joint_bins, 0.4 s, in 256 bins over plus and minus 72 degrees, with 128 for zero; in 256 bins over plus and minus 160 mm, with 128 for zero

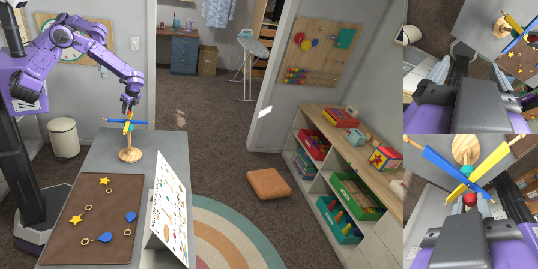R joints 146 -2 -18 94 52 -83 54, 492 -263 316, -16 27 -95, -86 -51 0, 31. L joints 132 3 77 79 97 110 -144, 420 -47 452, 0 -1 -100, 0 -100 1, 94. Torso joints 816. Base. Camera 229 -1433 992, 45 70 -56, 88 -47 12

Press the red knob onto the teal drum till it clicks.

128 128 129 128 128 128 129 0 128 129 128 129 128 128 128 255 128 128 128 128
